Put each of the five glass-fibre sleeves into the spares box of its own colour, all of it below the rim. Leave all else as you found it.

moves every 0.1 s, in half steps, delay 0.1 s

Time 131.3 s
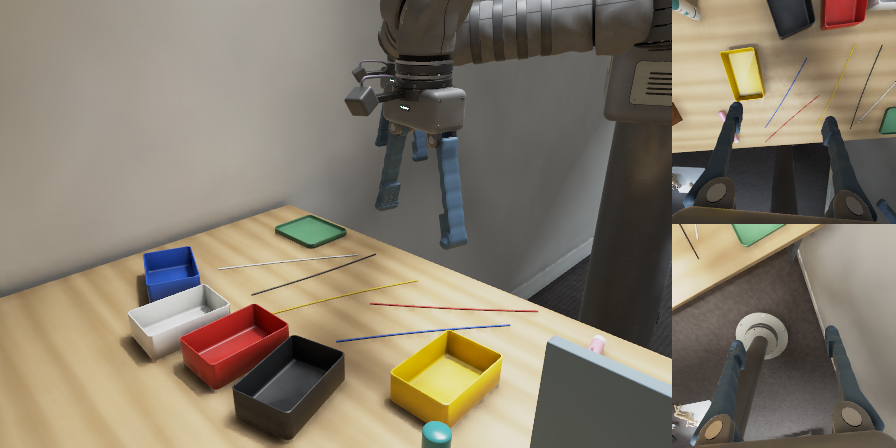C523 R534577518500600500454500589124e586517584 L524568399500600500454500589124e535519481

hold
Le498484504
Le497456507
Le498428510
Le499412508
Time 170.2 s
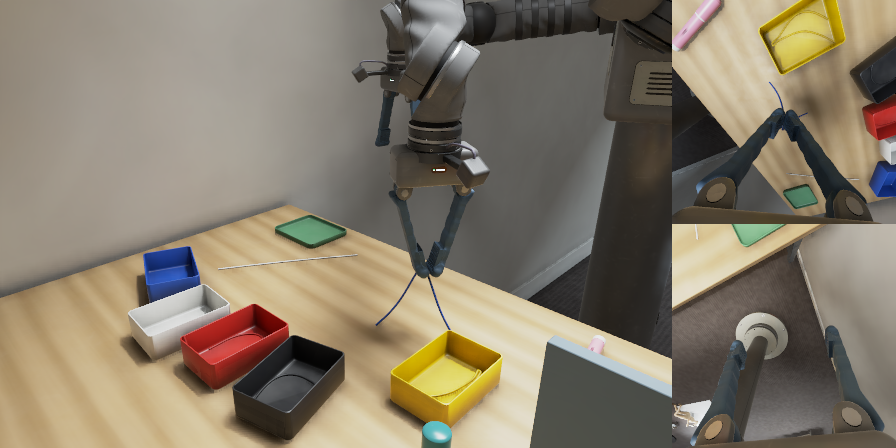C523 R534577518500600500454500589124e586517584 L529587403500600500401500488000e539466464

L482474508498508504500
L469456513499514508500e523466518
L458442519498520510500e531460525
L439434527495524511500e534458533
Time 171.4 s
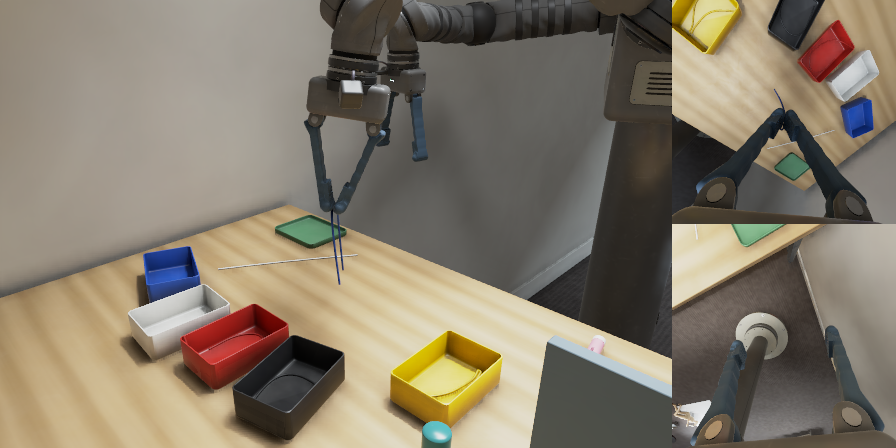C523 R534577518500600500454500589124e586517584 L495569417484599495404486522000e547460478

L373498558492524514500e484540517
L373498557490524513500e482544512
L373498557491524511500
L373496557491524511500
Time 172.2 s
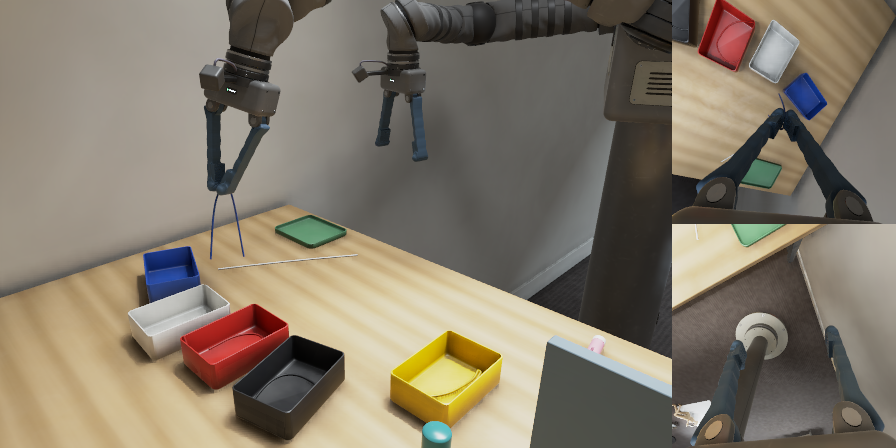C523 R534577518500600500454500589124e586517584 L453567436470595491416478550000e540476481

L401498542491520511500
L422498533494514510500
L443498522495510507500
L466498514498506506500
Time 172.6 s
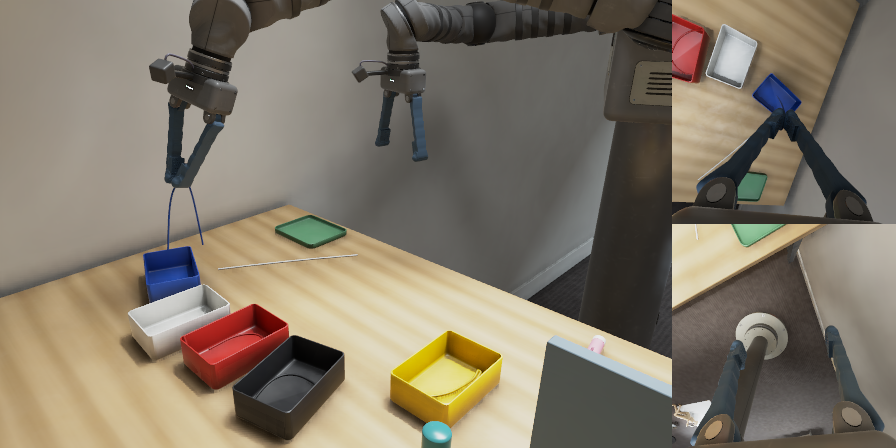C523 R534577518500600500454500589124e586517584 L435567444464593489424478561000e535488476

hold
hold
hold
hold
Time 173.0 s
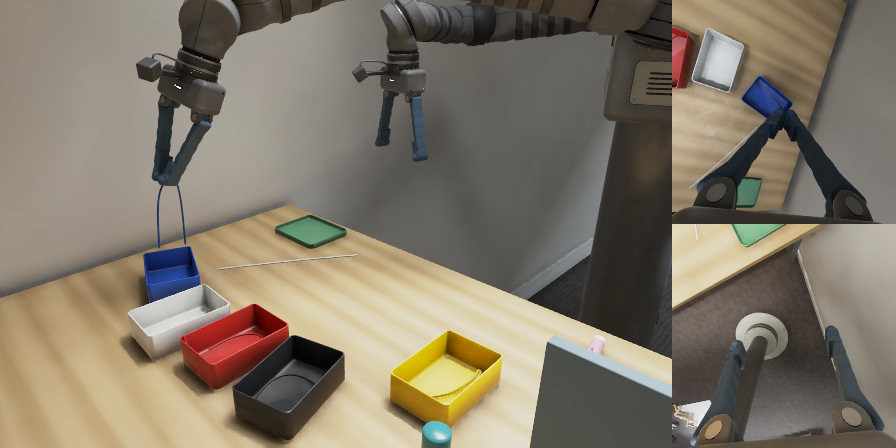C523 R534577518500600500454500589124e586517584 L432567445463592489425477562000e534489476

hold
hold
hold
hold
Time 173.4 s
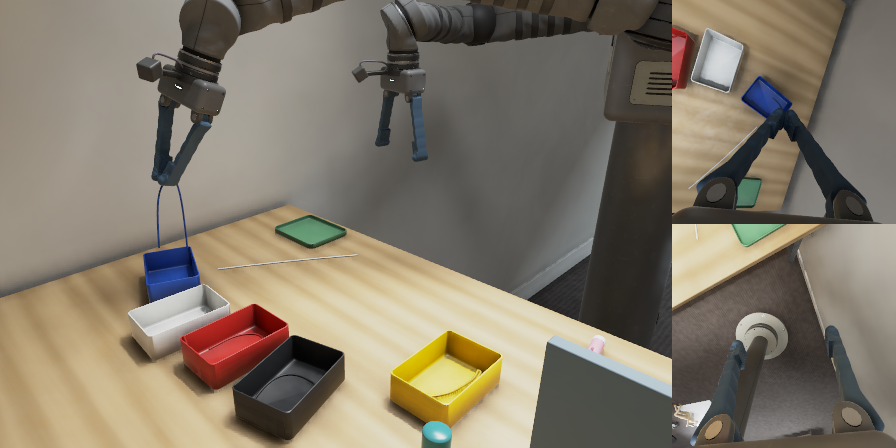C523 R534577518500600500454500589124e586517584 L432567445462592490425477562000e534489476

hold
L498506499
L496536500
L493568506500502500500
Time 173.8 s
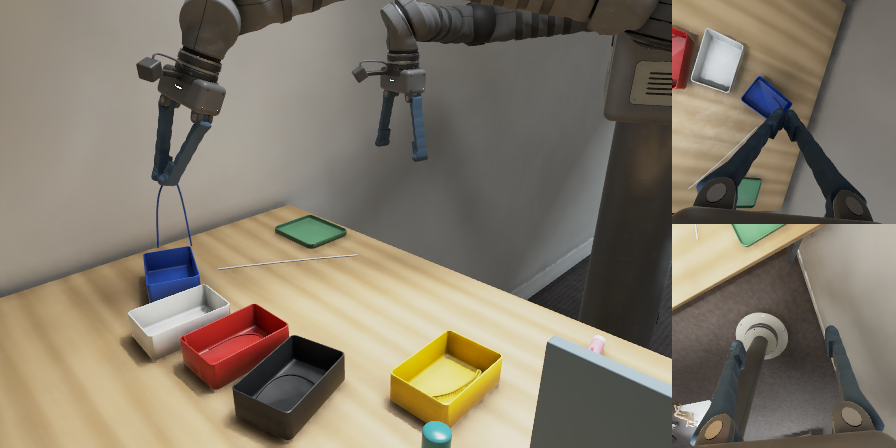C523 R534577518500600500454500589124e586517584 L432567445462592490425477562000e534490476

L488580523
L483572543
L482560549499500502500
L486560540e495550496
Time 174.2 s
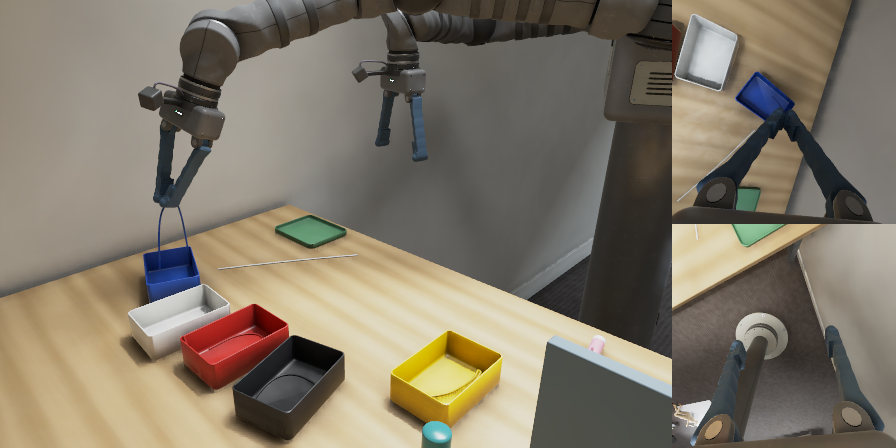C523 R534577518500600500454500589124e586517584 L430578448463592490426477563000e533497475

L493570512e494548487
L499580487e492548477
L505586461
L508586443
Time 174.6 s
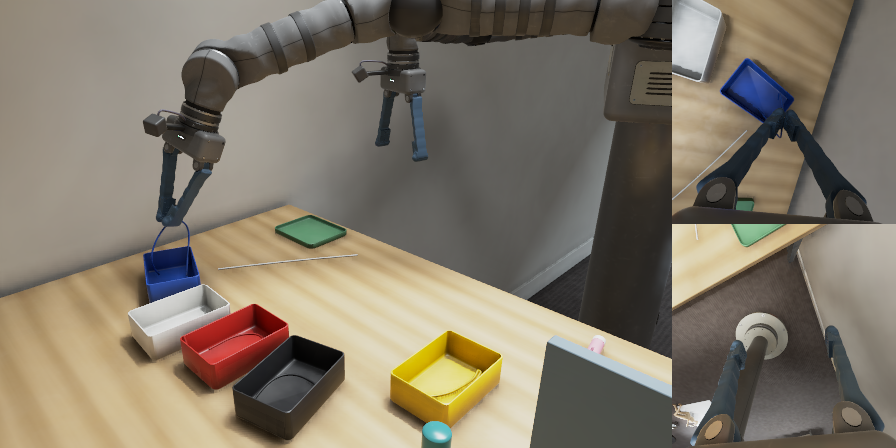C523 R534577518500600500454500589124e586517584 L429589452462592489426477563000e532506474

L512576434
L512566429
L510548437
L508532449500500500520
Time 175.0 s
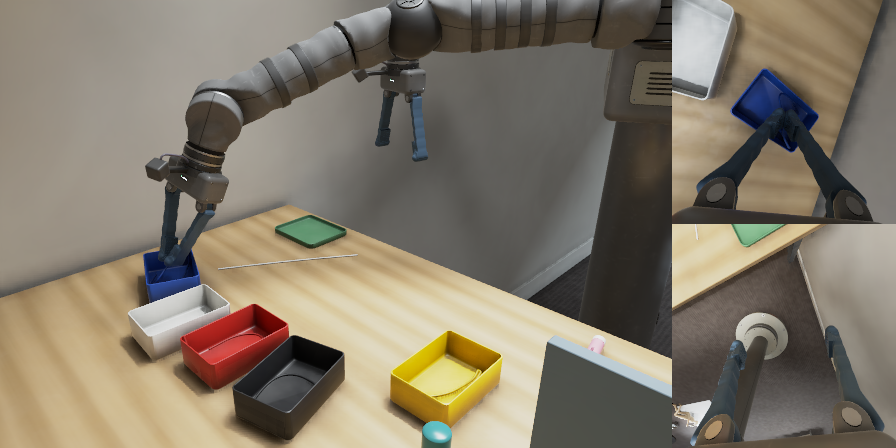C523 R534577518500600500454500589124e586517584 L430602442462592489426477563000e531513468

L504516469
hold
hold
hold
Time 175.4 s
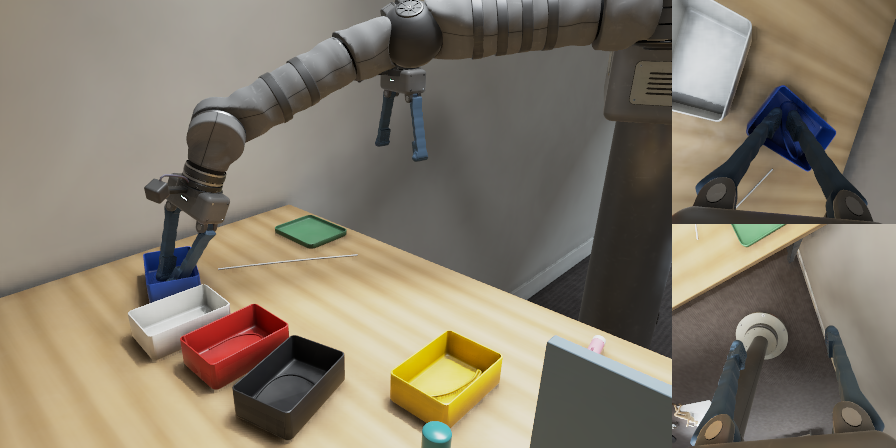C523 R534577518500600500454500589124e586517584 L431606435462592490426477563019e530515465

hold
hold
hold
L502484501
L506468502
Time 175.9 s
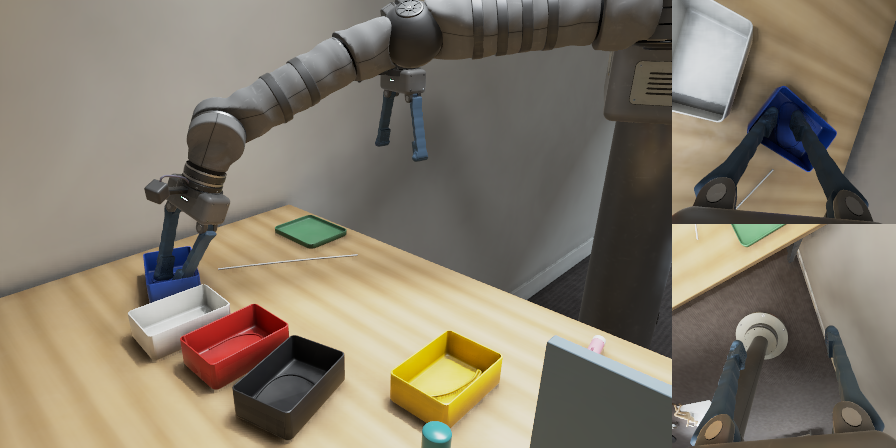C523 R534577518500600500454500589124e586517584 L431606435462592489426477563020e530515465

L511446505501498498500
L519436508503496499512e505432530
L532428513506490496500
L542430519507484492500
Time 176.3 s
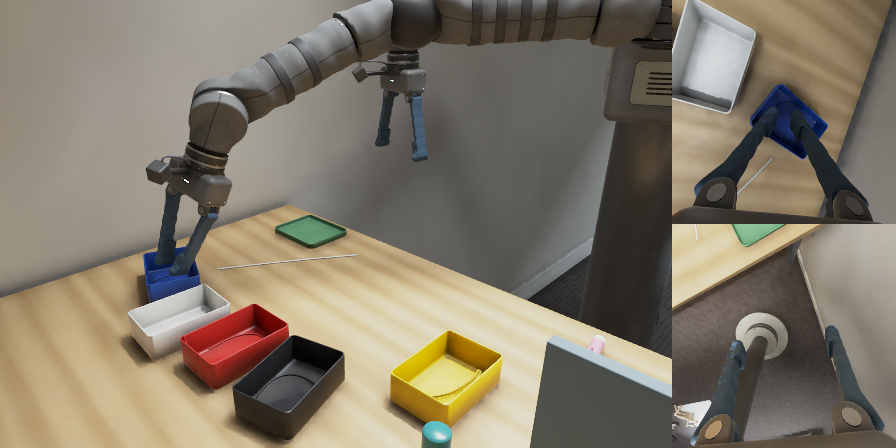C523 R534577518500600500454500589124e586517584 L434596436462592490425476561020e531505470

L556442527511478489500
L563458532514470486500
L573476538515464484500
L579490541516460481500
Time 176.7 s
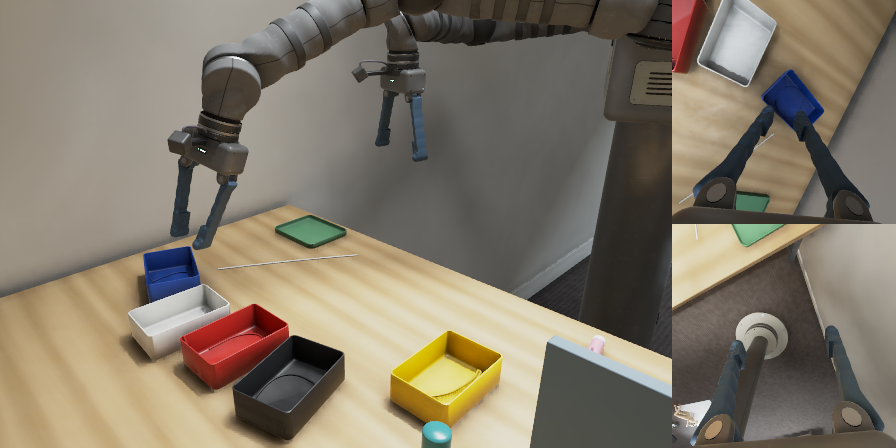C523 R534577518500600500454500589124e586517584 L442589440468594492417476550032e533496476

L582498542516458481500e522464537
L584502543516456481500e520466532
L583504545515456480500
L583510545513456477500
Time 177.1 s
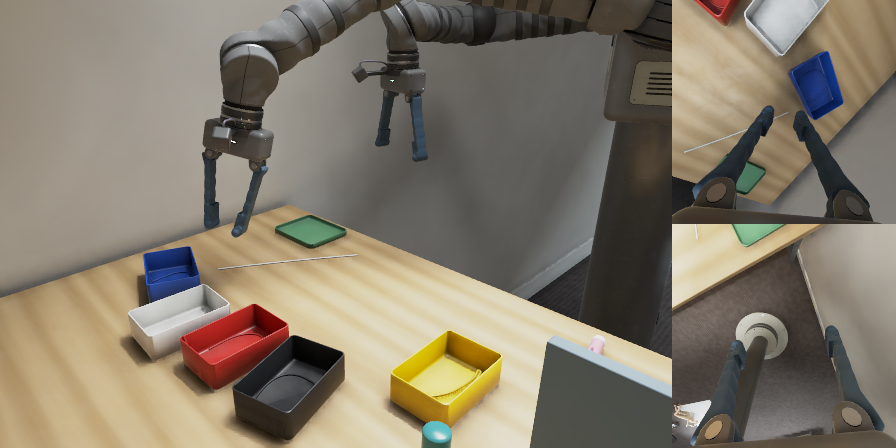C523 R534577518500600500454500589124e586517584 L457588448481598495404482523032e538488484

L583518545511456479500
L582526542511456479500
L575532539510460480500
L564534534507466483500
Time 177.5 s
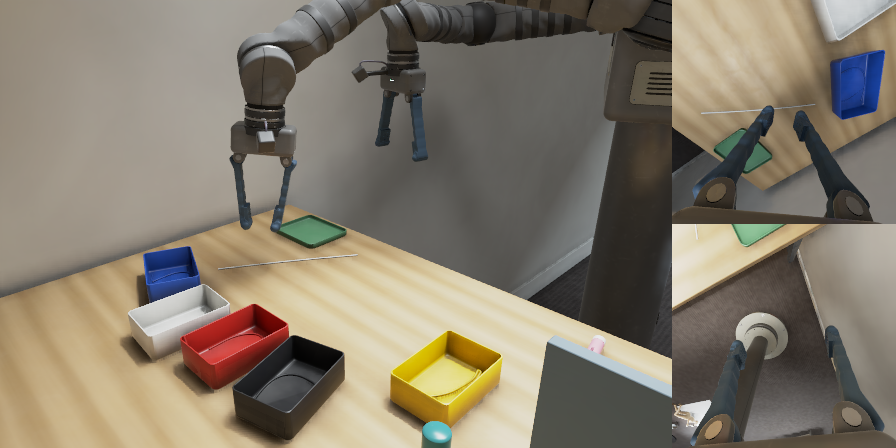C523 R534577518500600500454500589124e586517584 L469591455491600497400491501032e540487489

L550534527505472487500
L537530520503480488500e502506505
L521520511503488493500
hold
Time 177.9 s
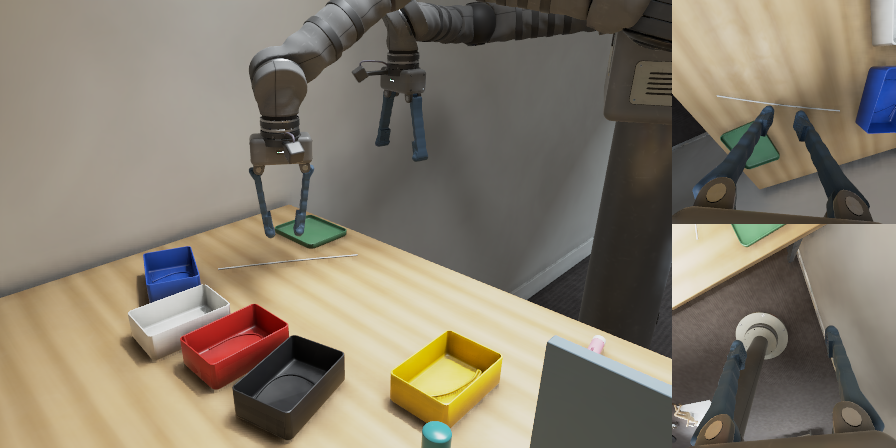C523 R534577518500600500454500589124e586517584 L477597460500600500401500484032e542488492

hold
hold
hold
L501520503
L503540503498498499500
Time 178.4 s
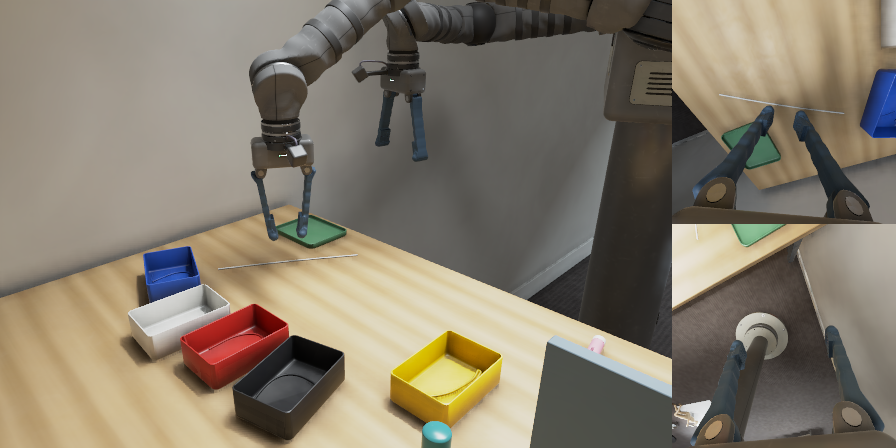C523 R534577518500600500454500589124e586517584 L478597460500600500401500484032e541488491

L506560502e496548509
L504562502
L502556501
L500546500
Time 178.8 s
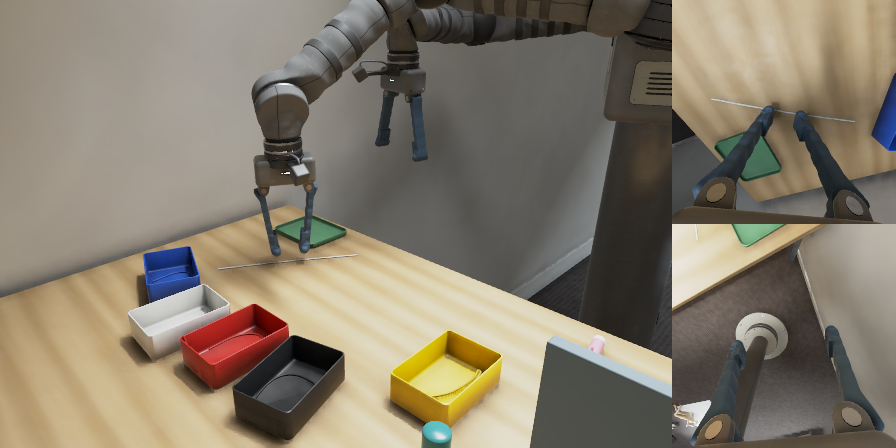C523 R534577518500600500454500589124e586517584 L479606460501600500402501483032e541494492

L500534500
L500524500
L502524501
L502524501500498500490
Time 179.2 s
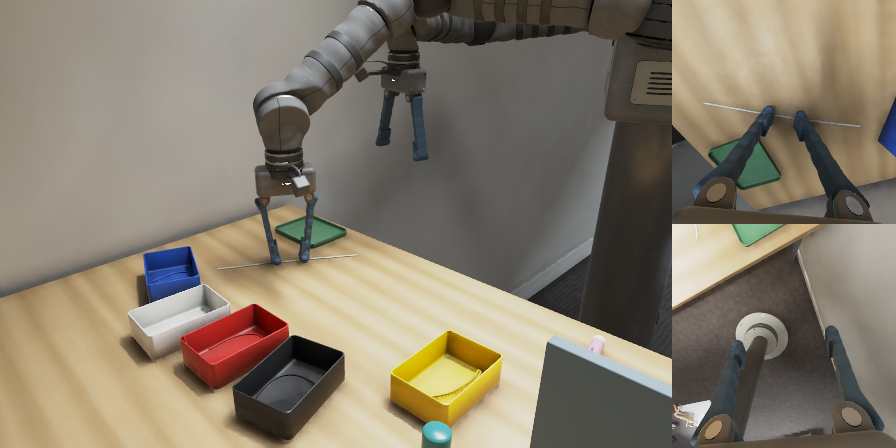C523 R534577518500600500454500589124e586517584 L478609460500600500401500483032e540498492

L502524501500498500490
L502526501500500500490
L502524501
hold
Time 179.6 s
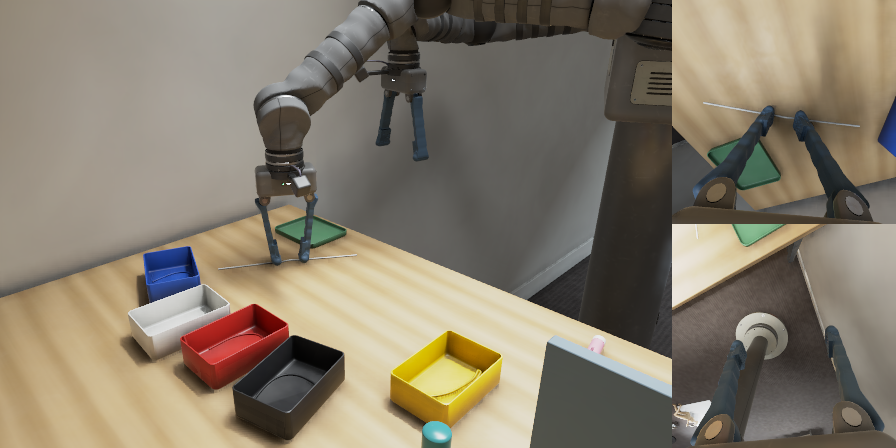C523 R534577518500600500454500589124e586517584 L478609460499600499402499483026e540498492

L504520500501500498490
L504520500501498498490
L504520500501498498490
L504518500
L504516500
L504512500501500498493
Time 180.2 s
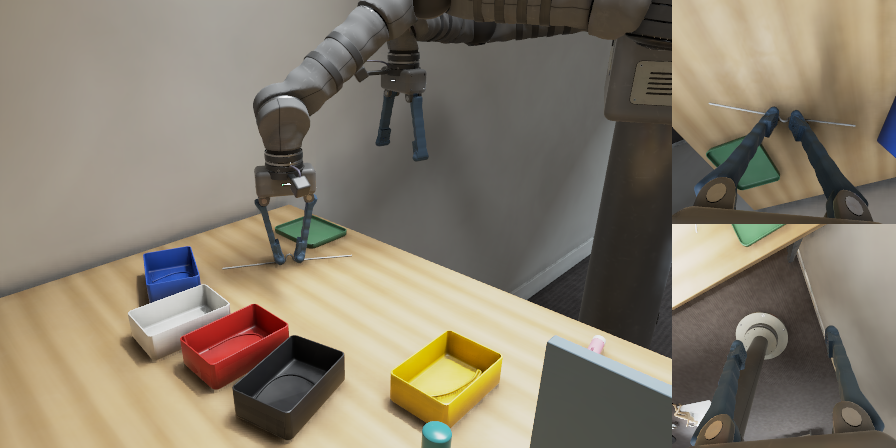C523 R534577518500600500454500589124e586517584 L478610460500600500402500482013e540498492

L504500500501500498493
L504484500501500498493
L503460499500500500500
L500432500
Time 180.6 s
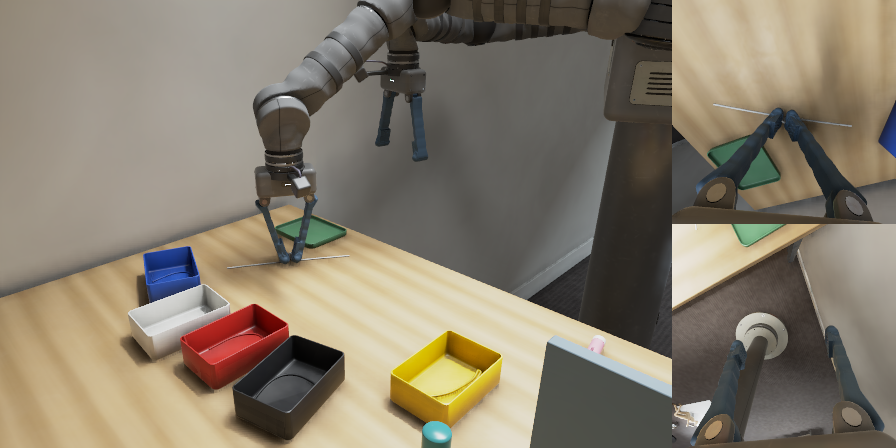C523 R534577518500600500454500589124e586517584 L478609460500600500402500482004e540498492

L500414500e515438506
L500406500e516434504
L500412500e514440502
L500424500e514452502
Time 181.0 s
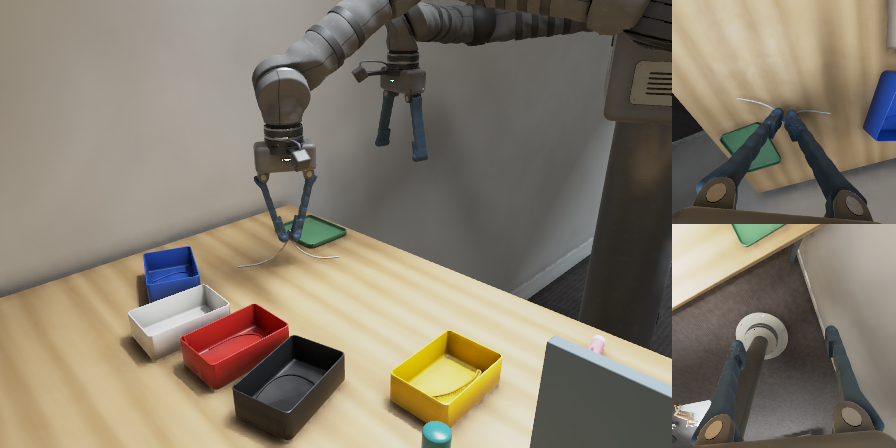C523 R534577518500600500454500589124e586517584 L478595460500600500402500482004e543487494

L500452500
L500474500
hold
L500498500
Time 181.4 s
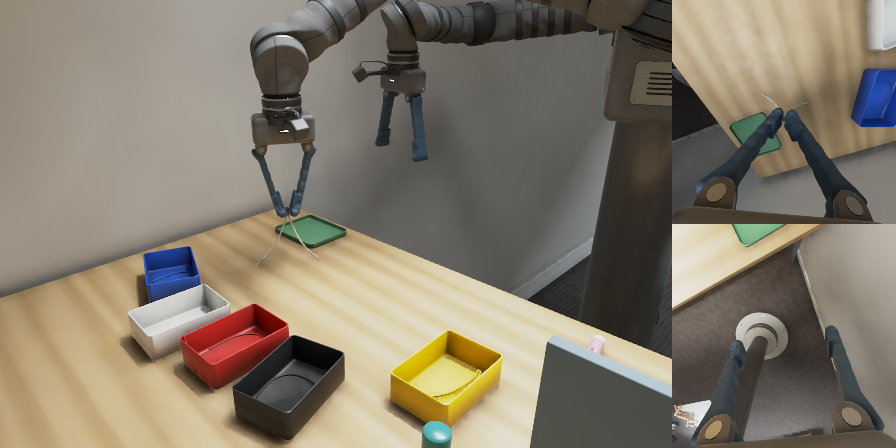C523 R534577518500600500454500589124e586517584 L478587460500600500402500482004e544483494

hold
hold
L495488491500504500500
L488474482499510502500
L477456467498516506500
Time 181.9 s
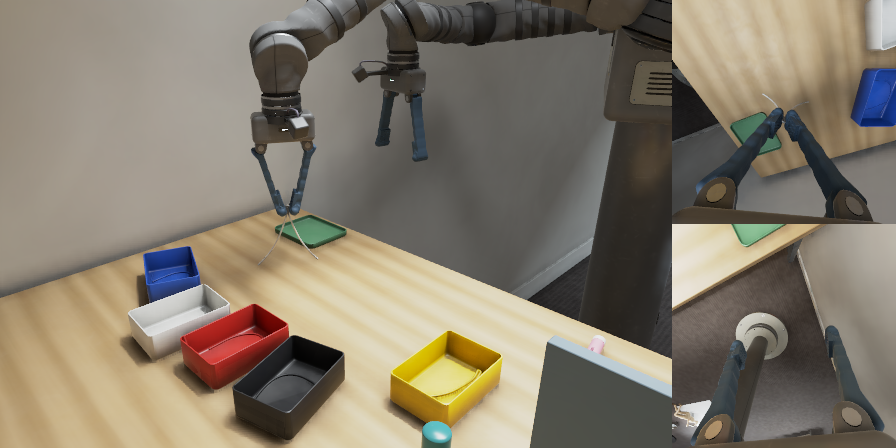C523 R534577518500600500454500589124e586517584 L478587460500600500402500483004e544483494

L469446455495524507500
L456436437494530510500
L445434422491538511500e483476452
L435444405491542511500e475484440
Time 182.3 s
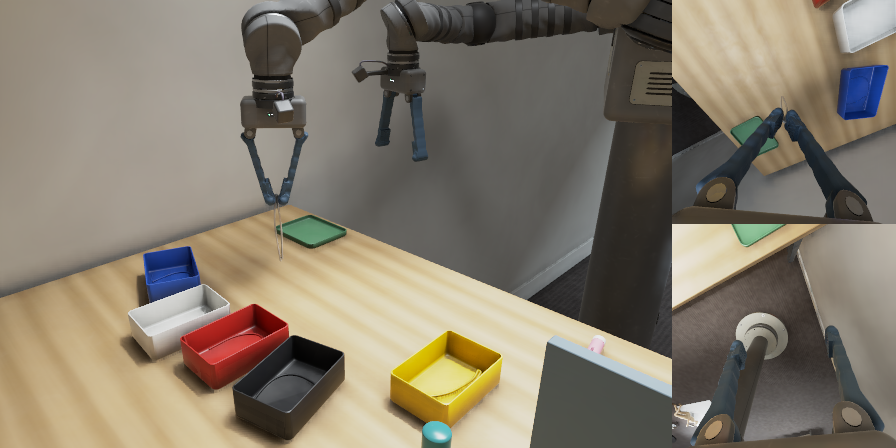C523 R534577518500600500454500589124e586517584 L474578453496600498400496495004e543479490

L427456397488544513500e467496428
L422472389488544513500e463512422
L418482383486546514500e461522415
L417490380484546513500e460532408
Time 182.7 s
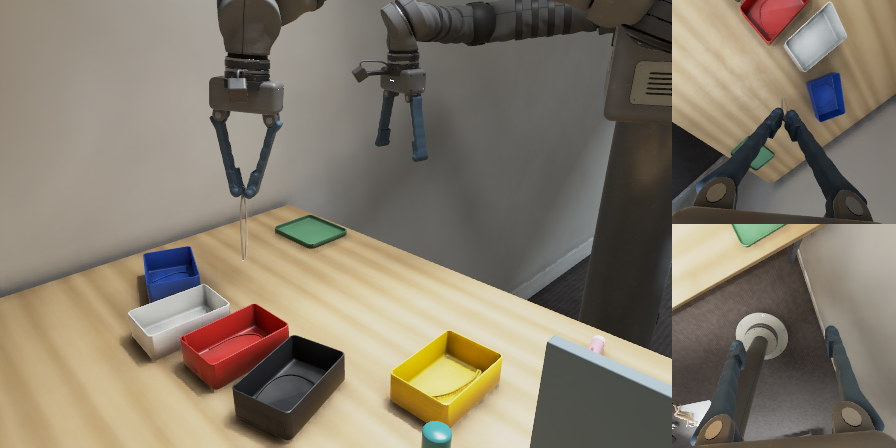C523 R534577518500600500454500589124e586517584 L461570435488599494403490522004e537479475

L419494381484546513500e463536405
L425494392485542511500e470536410
L434496406487536510500
L448496427488528508500
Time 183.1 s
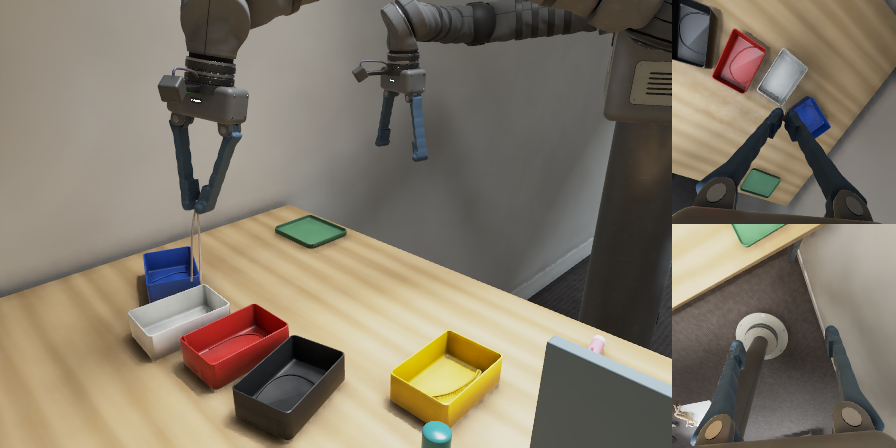C523 R534577518500600500454500589124e586517584 L450569417481598490411488545004e532484463

L462498446491520507500
L476498469
hold
L495500496499502502500
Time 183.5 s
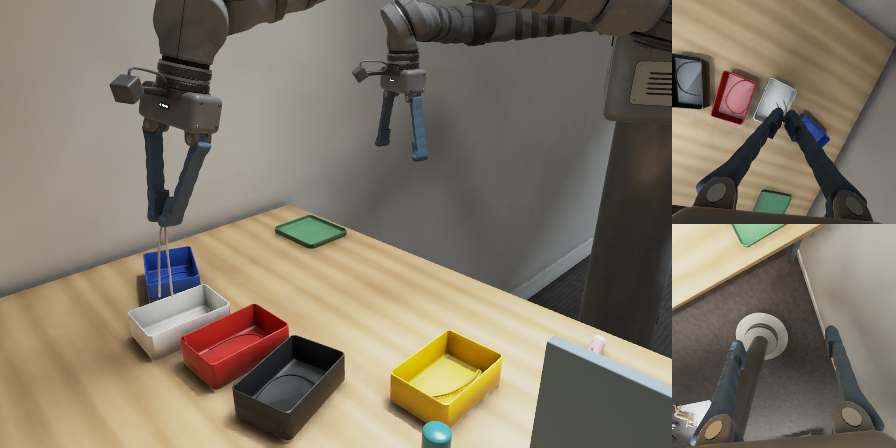C523 R534577518500600500454500589124e586517584 L442568407476596487419488557004e530488453

hold
hold
hold
hold
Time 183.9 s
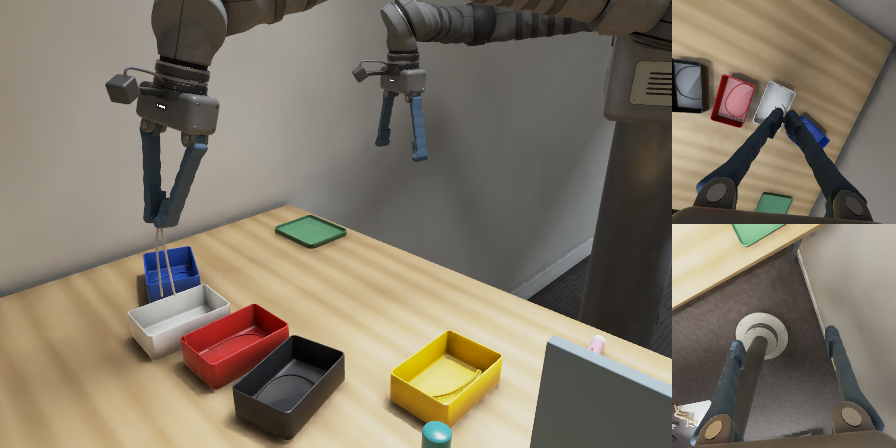C523 R534577518500600500454500589124e586517584 L442568406476596487419487558004e530489453

hold
hold
hold
L500506500
